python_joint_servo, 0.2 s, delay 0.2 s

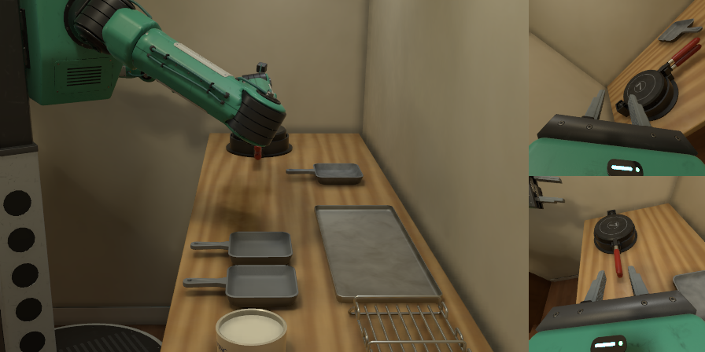R joints 47 50 -68 118 -127 36 8, 561 -87 174, 46 68 -57, 84 -54 2, 42. L joints 13 63 -33 115 -139 10 -36, 604 276 213, 80 -55 -23, -48 -37 -79, 44. Torso joints 718. Base. Camera -450 -1720 617, 51 80 -31, 85 -53 1
right.servo_j([0.819, 0.880, -1.184, 2.051, -2.209, 0.629, 0.136])
right.gripper.move(0.042)
left.servo_j([0.233, 1.097, -0.578, 2.016, -2.434, 0.174, -0.632])
left.gripper.move(0.044)
torso.move(0.718)
base.move(0.000, 0.000, 0.000)

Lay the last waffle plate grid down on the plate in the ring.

finish()
